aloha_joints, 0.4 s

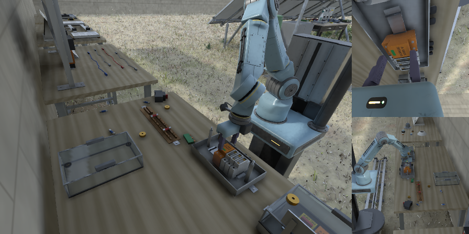R joints 17 34 44 114 -47 52 -58, 495 122 91, 0 0 -100, -100 -1 0, 53. Torso joints 508. Base. Camera 954 437 524, -46 -69 -56, -85 53 5
[0.293, 0.592, 0.766, 1.996, -0.821, 0.908, -1.004, 0.74, 0.508, 0.000, 0.000, 0.000]

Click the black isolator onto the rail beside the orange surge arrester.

[0.489, 0.501, 0.794, 2.109, -0.847, 0.772, -1.193, 0.78, 0.508, 0.000, 0.000, 0.000]
